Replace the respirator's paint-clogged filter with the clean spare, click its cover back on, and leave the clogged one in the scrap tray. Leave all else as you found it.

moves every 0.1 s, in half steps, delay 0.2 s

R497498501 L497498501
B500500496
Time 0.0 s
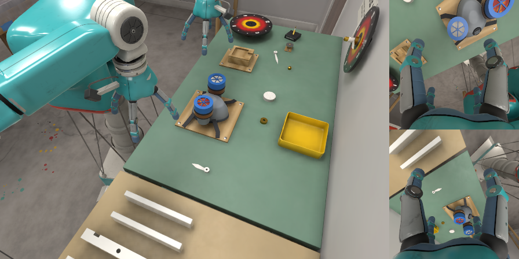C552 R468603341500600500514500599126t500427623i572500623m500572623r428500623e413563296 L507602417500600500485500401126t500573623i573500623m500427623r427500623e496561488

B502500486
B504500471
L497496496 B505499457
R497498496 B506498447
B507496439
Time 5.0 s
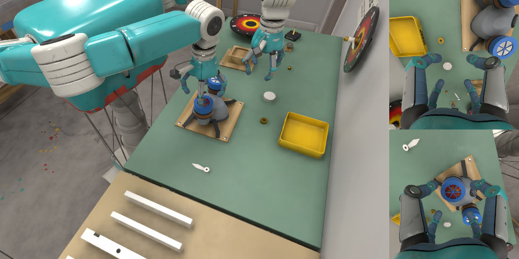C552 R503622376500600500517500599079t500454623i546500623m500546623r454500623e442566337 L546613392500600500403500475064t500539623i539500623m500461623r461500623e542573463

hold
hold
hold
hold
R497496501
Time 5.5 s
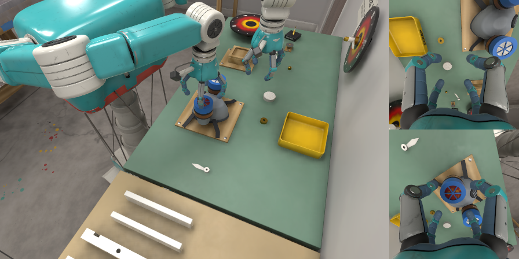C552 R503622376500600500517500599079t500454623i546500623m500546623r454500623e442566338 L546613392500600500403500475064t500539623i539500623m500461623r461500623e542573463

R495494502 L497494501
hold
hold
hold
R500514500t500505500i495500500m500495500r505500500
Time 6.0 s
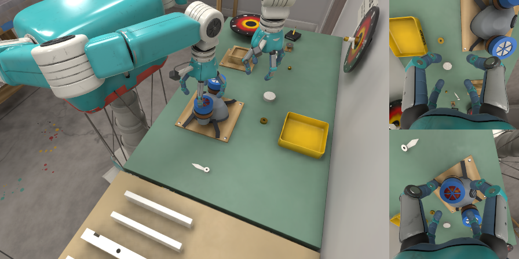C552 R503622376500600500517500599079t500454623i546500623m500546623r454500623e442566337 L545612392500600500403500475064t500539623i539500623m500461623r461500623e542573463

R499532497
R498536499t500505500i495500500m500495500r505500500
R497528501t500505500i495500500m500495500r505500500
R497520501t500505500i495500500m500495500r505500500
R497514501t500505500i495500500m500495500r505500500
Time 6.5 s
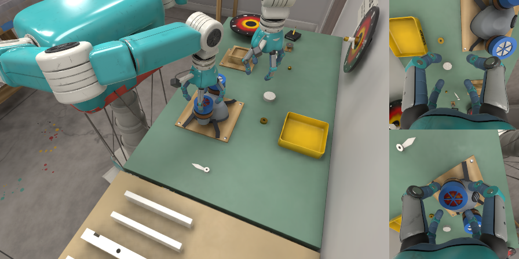C552 R503628376500600500517500599070t500459623i542500623m500542623r458500623e443569336 L545612392500600500403500475064t500539623i539500623m500461623r461500623e542573463

R499508502t500506500i495500500m500495500r505500500
Rt500506500i495500500m500495500r505500500
Rt500501500i495500500m500495500r501500500
R497498501i495500500m500495500r499500500
Ri495500500m500499500
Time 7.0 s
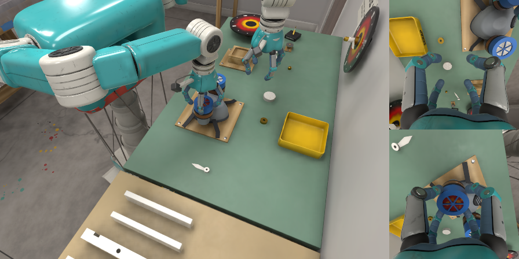C552 R503631376500600500517500599056t500465624i535500623m500535623r464500623e443571336 L545612392500600500403500475064t500539623i539500623m500461623r461500623e542573463

Ri495500500
Rt500510497i489500496m500488496r513500497
Rt500526490i468500484m500465484r536500485
Rt500538478i454500465m500451465r550500467
Rt500540475i451500460m500449459r552500462
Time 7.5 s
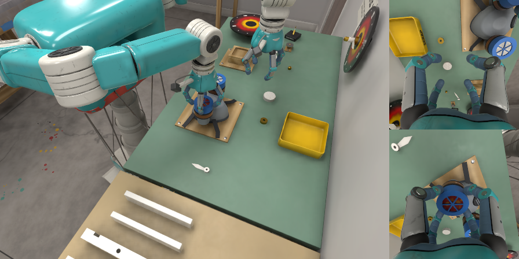C552 R503631376500600500517500599053t500466623i531500623m500533623r464500623e443571336 L545612392500600500403500475064t500539623i539500623m500461623r461500623e542573463

Rm500450460
R499490502i452500461
R499484502t500538476
R499474502
R497468501 L496496503
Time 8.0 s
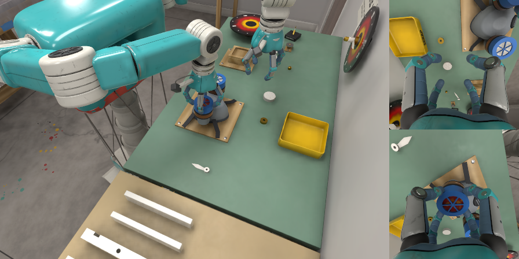C552 R503632376500600500517500599050t500468622i529500622m500532622r465500622e443571336 L546612392500600500403500475064t500539623i539500623m500461623r461500623e542573463

R497468501
R497464501
R496462500
R489460495
R473464478
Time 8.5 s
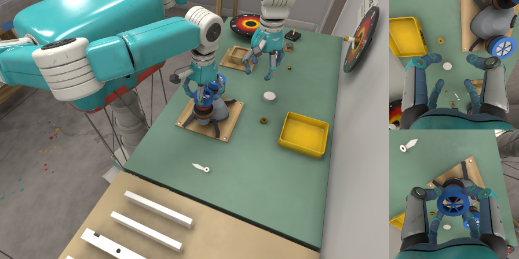C552 R503623376500600500517500599050t500468622i530500622m500532622r466500622e442567337 L545612392500600500403500475064t500539623i539500623m500461623r461500623e542573463

R454468462 L496498500
R439476451 L481498493
R431482445 L462498486
R430486442 L439498480
R430488442 L422500474
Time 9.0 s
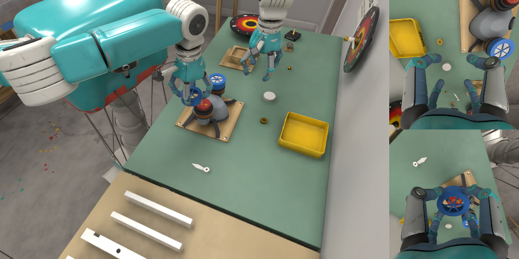C552 R492616367500600500517500599050t500468622i530500622m500532622r466500622e433562329 L543613391500600500403500475064t500539623i539500623m500461623r461500623e542573462

R429490444 L409502468
R431492445 L402502464
R437492450 L397504464e475490450
R449492458 L399508465
R463492471t500537478i452501462r550501463 L413518469499500502500
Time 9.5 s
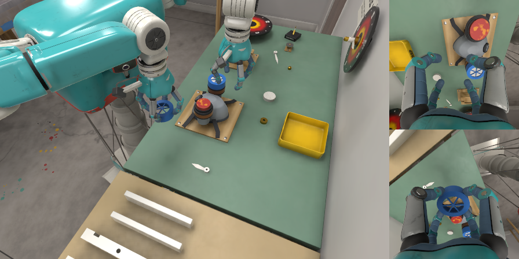C552 R474613352500600500517500599050t500468622i530500622m500532622r466500622e414561315 L521614383500600500403501475064t500539623i539500623m500461623r461500623e539572453

R474494481i452501462r550501463 L432526476
R487496489i452501462r550501463 L460528487
R495498497i452501461r550502462 L484526497
Ri452502461r550502462 L497516501
Ri452502461r550502462 L500506500
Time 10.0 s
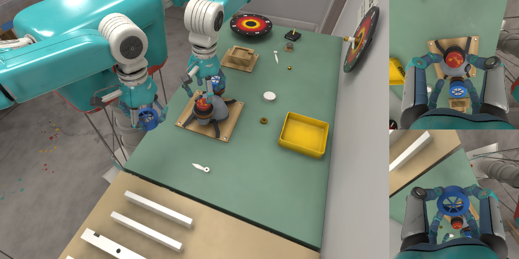C552 R466613345500600500517500599050t500468622i530500622m500532622r466500622e403561310 L503620376500600500403500475064t500539623i539500623m500461623r461500623e533573442

Ri452502461r550502463
Ri452502461r550502463 L499498502
Ri452502461r550502463
Ri452502461r550502463 L499498502
Ri452502461r550502463
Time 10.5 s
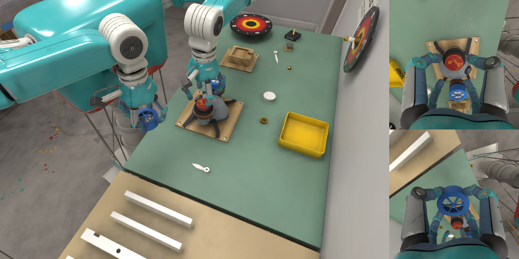C552 R466613346500600500517500599050t500468622i530500622m500532622r466500622e403561310 L503622376500600500403500475064t500539623i539500623m500461623r461500623e533574442

Ri452502461r550502463
Ri452502461r550502463 L499500502t500496500i496500500m500504500r504500500
Ri452502461r550502463 L499510502t500495500i495500500m500505500r505500500
Ri452502461r550502463 L499522502i495500500m500505500r505500500
Ri452502461r550502462 L497526501t500495500i495500500m500505500r505500500
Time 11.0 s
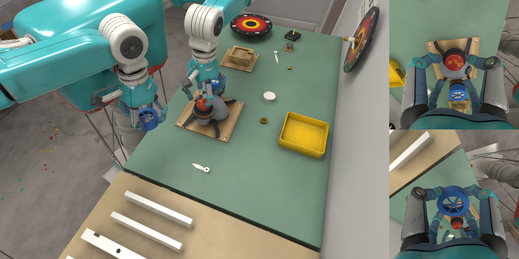C552 R466613346500600500517500599050t500468622i530500622m500532622r466500622e403561310 L503622376500600500403500475061t500537623i537500623m500462623r462500623e533574442

Ri452502461r550502462 L497526501t500495500i495500500m500505500r505500500
Ri452502461r550502462 L497520501i495500500m500505500r505500500
Ri452502461r550503462 L497514501t500496500i495500500m500505500r505500500
Ri452502461r550503462 L499506502t500496500i495500500m500505500r505500500
Ri452502461r550503462 L499502502t500496500i495500500m500505500r505500500
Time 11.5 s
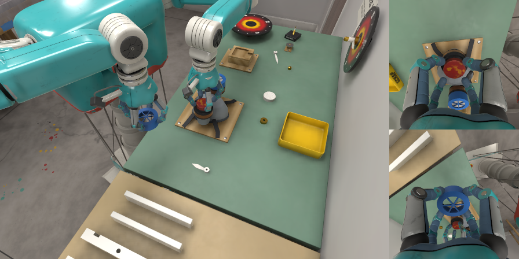C552 R466613346500600500517500599050t500468622i530500622m500532622r466500622e403561310 L503629376500600500403500475047t500530623i530500623m500470623r470500623e534578442

Ri452503461r550503462 Lt500496500i495500500m500505500r505500500
Rt500537479i452503461r550503463 Lt500498500i497500500m500503500r503500500
Ri452503461r550503463 Lt500496499i493500498m500507498r507500498
Ri452503461r550503463 Lt500492497i487500495m500513495r513500495
Ri452503461r550503463 Lt500489495i482500492m500518492r518500492
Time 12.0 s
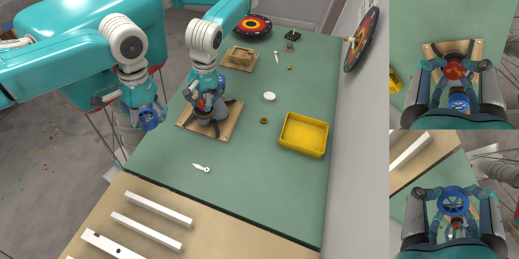C552 R466613346500600500517500599050t500468622i530500622m500532622r466500622e403561310 L503630376500600500403500475040t500526623i526500624m500474624r474500624e534578442

Ri452503461r550503463
Ri452503461r550503462 Lm500516493
Ri452503461r550503462 Li484500493r516500493
Ri452503461r550503462
Ri452503461r550503462 L498490499
Ri452503461r550503462 L500482500
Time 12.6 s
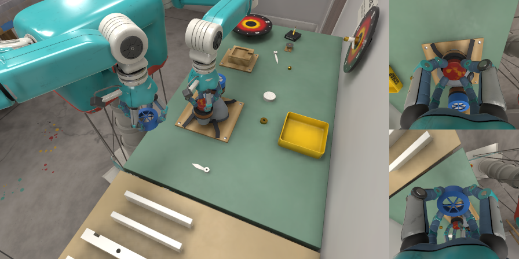C552 R466613346500600500517500599050t500468622i530500622m500532622r466500622e403561310 L503630376500600500403500475037t500525622i525500623m500475623r475500623e534579442

Rt500536479i452503461r550503462 L502464501
Ri452503461r550503462 L509452500498500499500
Ri452503461r550503462 L537454496495500496500
Ri452503461m500450459r550503462 L567466490493500492500
Ri452503461r550503462 L587484489491500491500
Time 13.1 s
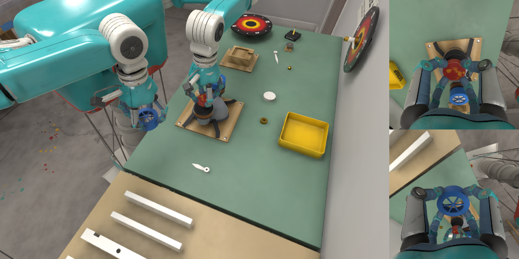C552 R466613346500600500517500599050t500468622i530500622m500532622r466500622e403561310 L504624376500600500403500475037t500525622i525500623m500475623r475500623e534575442

Ri452503461r550503462 L595502488489500490500
Ri452503461r550503462 L597514487490500489500
Ri452503461r550503462 L595518486488500488500
Ri452503461m500450460r550503462 L595520486488500488500
Rt500536480i452503461r550503462 L595518486488500488500
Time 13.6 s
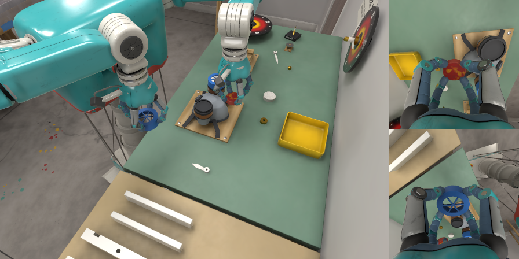C552 R466613346500600500517500599050t500468622i530500622m500532622r466500622e403561310 L526622372508599491403505475037t500525622i525500623m500475623r475500623e537575447

Ri452503461r550503462 L595518486490500489500
Ri452503461r550503462 L595518486489500490500
Ri452503461r550503462 L594518485487500489500
Ri452503461r550503462 L593520487488500488500
Ri452503461r550503462 L590520488490502489500
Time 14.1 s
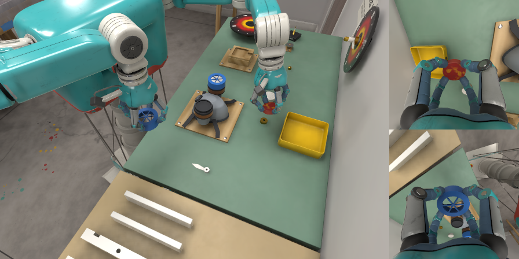C552 R466613346500600500517500599050t500468622i530500622m500532622r466500622e403561310 L553627367517597481404512474037t500525622i525500623m500475623r475500623e539581449

Ri452503461r550503462 L584524487489500490500
Ri452503461r550504462 L567524490493500492500
Ri452503461m500450458r550504462 L545526493
Ri452503461r550504462 L524520496
Ri452503461r550504462 L507514499
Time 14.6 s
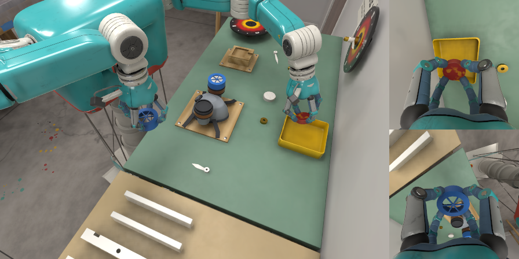C552 R466613346500600500517500599050t500468622i530500622m500532622r466500622e403561310 L576634363525593472405517473037t500525622i525500623m500475623r475500623e538587446

Ri452503461m500450459r550504462 L499506502
Ri452504461r550504462
Ri452504461r550504462
Ri452504461r550504462
Ri452504461r550504462 L497500501
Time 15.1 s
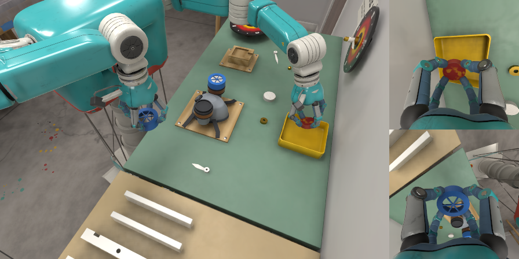C552 R466613346500600500517500599050t500468622i530500622m500532622r466500622e403561310 L579638362526593472405518473037t500525622i525500623m500475623r475500623e537590444

Ri452504461r550504462 L501518503
Ri452504461r550504462 L505538504
Ri452504461r550504462 L505550504
Ri452504461r550504462 L502552501
Rt500535481i452504461r550504462 L499540502
Ri452504461r550504462 L499522502
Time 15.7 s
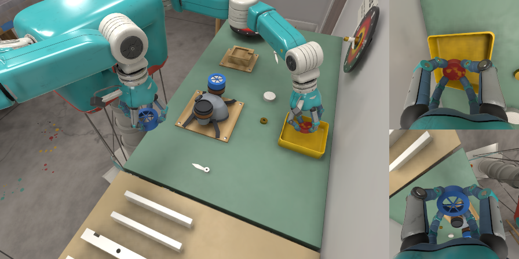C552 R466613346500600500517500599050t500468622i530500622m500532622r466500622e403561310 L580646363526593472405518473037t500525622i525500623m500475623r475500623e537593444

Ri452504461m500449458r550504462
Ri452504461m500449457r550504462
Ri452504461r550504462 L497496501
Ri452504461r550504462
Ri452504461m500450458r550504462 Lt500492497i488501495m500512495r512501495
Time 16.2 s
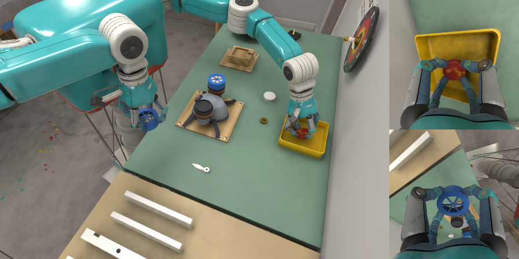C552 R466613346500600500517500599050t500468622i530500622m500532622r466500622e403561310 L581652363526593472405518473037t500525622i525500623m500475623r475500623e537597443

Ri452504461r550504462 Lt500497499i496500499m500504499r504500499
Ri452504461m500449456r550504462 Lt500501500i501500500m500499500r499500500
Ri452504461m500450459r550504462 L500494500t500502500i502500500m500498500r498500500
Ri452504461m500451460r550504462 L499488502t500503500i503500500m500497500r497500500
Ri452504461m500450459r550504462 L496478503t500504500i504500500m500496500r496500500
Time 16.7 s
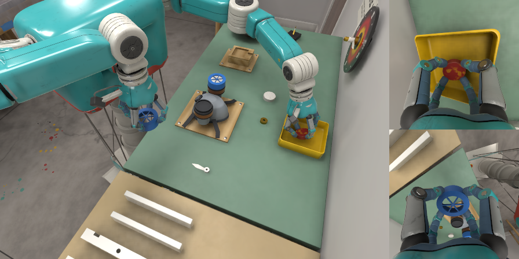C552 R466613346500600500517500599050t500467622i530500622m500531622r466500622e403561310 L580652363526593472405518473039t500526623i526500623m500474623r474500623e537597444

Ri452504461r550504462 L495466506t500511500i511500500m500489500r489500500
Ri452504461r550504462 L491452509503500504500
Ri452504461r550504462 L489440519505500507500
Ri452504461r550504462 L480434537509500509500
Ri452504461m500450457r550504462 L474442559514500513500
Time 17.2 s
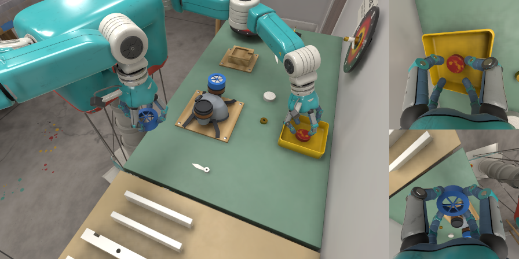C552 R466613346500600500517500599050t500467622i530500622m500531622r466500622e403561310 L580646364525593473405517473058t500536623i535500623m500465623r465500623e538593445

Ri452504461r550504462 L470462577515500514500
Ri452504461m500450458r550504462 L469484587515498514500
Ri452504461r550504462 L470500590515498514500
Ri452504461m500450459r550504462 L470510590515500516500
Ri452504461r550504462 L468516589515500516500
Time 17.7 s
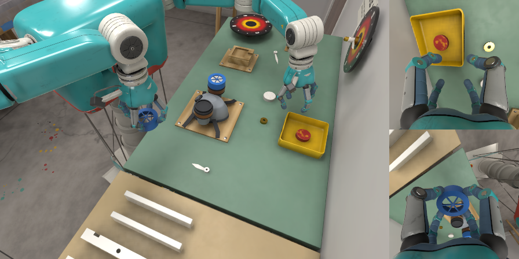C552 R466613346500600500517500599050t500467622i530500622m500531622r466500622e403561310 L573634380515598484404510474064t500539623i538500623m500462623r462500623e543585458

Ri452504461r550504462 L472522586515500514500
Ri452504461r550504462 L476528573512500512500
Ri452504461r550504462 L480534555511500510500
Ri452504461r550504462 L489530532506500505500
Ri452504461m500449456r550504462 L494526513
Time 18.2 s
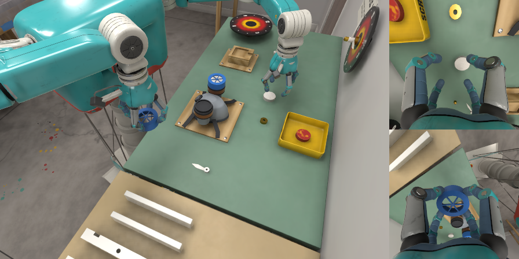C552 R466613346500600500517500599050t500467622i530500622m500531622r466500622e403561310 L566640403502600497403501475064t500539623i538500623m500462623r462500623e547586475

Ri452504461r550504462 L499514502
Ri452504461m500451459r550504462 L498506499
Ri452504461m500451460r550504462
Ri452504461r550504462
Ri452504461r550504463
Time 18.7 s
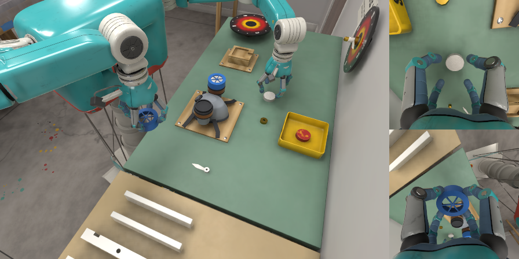C552 R466613346500600500517500599050t500467622i530500622m500531622r466500622e403561310 L565646407500600500403500475064t500539623i538500623m500462623r462500623e548589478

Ri452504461r550504463
Ri452504461r550504462
Ri452504461r550504462
Ri452504461m500450458r550504462 L499500502t500497501i496500500m500504500r504500500
Ri452504460r550504462 L500510504t500496501i495500500m500505500r505500500
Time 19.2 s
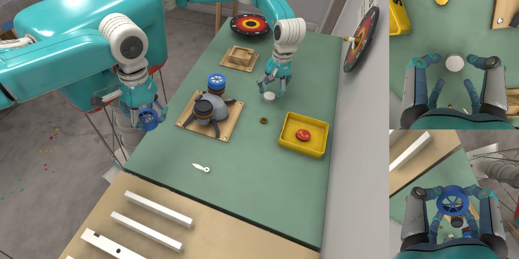C552 R466613346500600500517500599050t500467622i530500622m500531622r466500622e403561310 L565646407500600500403500475064t500539623i538500623m500462623r462500623e548589478

Ri452504461m500451459r550504463 L502524505t500496500i495500500m500505500r505500500
Ri452504460r550504462 L500528504t500495500i495500500m500505500r505500500
Ri452504461r550504462 L499526502t500494500i495500500m500505500r505500500
Ri452504461r550504462 L497520501i495500500m500505500r505500500
Ri452504461r550504462 L497514501t500495500i495500500m500505500r505500500
